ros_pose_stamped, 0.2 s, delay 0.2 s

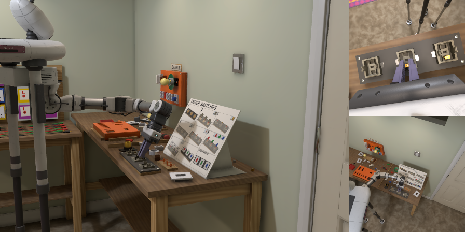R 429 -488 894, -41 17 -90, 33 94 2, 11. Base. Camera -575 -1770 1348, 67 72 -17, 73 -68 1
pose: {position: {x: 0.4288, y: -0.4877, z: 0.8939}, orientation: {x: -0.163, y: -0.960, z: -0.049, w: 0.223}}
gripper: {position: 0.0110}
base: {forward: 0.0000, left: 0.0000, turn_left: 0.000}

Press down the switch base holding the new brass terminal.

pose: {position: {x: 0.4290, y: -0.4878, z: 0.8861}, orientation: {x: -0.162, y: -0.960, z: -0.049, w: 0.222}}
gripper: {position: 0.0083}
